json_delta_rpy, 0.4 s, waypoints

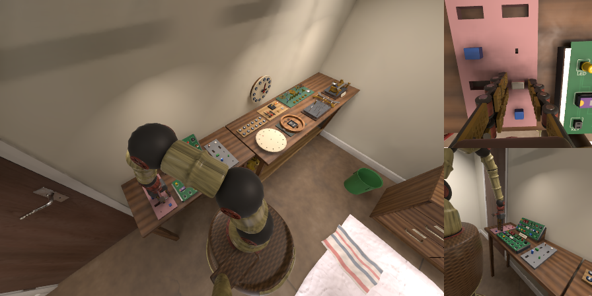R 484 224 36, 0 0 -100, -1 -100 0, 32. Base. Camera 34 148 958, 45 -38 -81, -64 -77 0

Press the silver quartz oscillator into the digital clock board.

{"arm": {"position": {"x": 0.1, "y": 0.1, "z": 0.5}, "rotation": {"roll": 0.1, "pitch": -0.1, "yaw": 0.0}, "grip": 0.09}, "base": {"forward": 0.0, "left": -0.2, "turn_left": 0.0}}
